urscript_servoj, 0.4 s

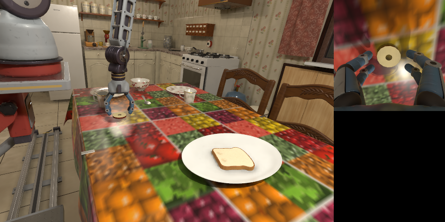R joints -28 55 138 0 -14 37, 500 152 30, 1 0 -100, 99 -17 0, 74, tips 18 -45 147, 18 45 147, -18 46 147, -18 -45 146. Torso joints 529. Base. Camera 311 -663 369, 44 81 -37, 89 -45 6
servoj([-0.4826, 0.9678, 2.4046, -0.0034, -0.2376, 0.6533])
rq_move(105)
set_thumb([0.018, -0.045, 0.147])
set_index([0.018, 0.045, 0.147])
set_middle([-0.018, 0.046, 0.147])
set_ring([-0.018, -0.045, 0.146])
set_torso([0.529])
set_base([0.000, 0.000, 0.0000])

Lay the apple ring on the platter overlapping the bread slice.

servoj([-0.4721, 0.9918, 2.3909, -0.0271, -0.2417, 0.6577])
rq_move(103)
set_index([0.018, 0.046, 0.147])
set_ring([-0.018, -0.046, 0.147])
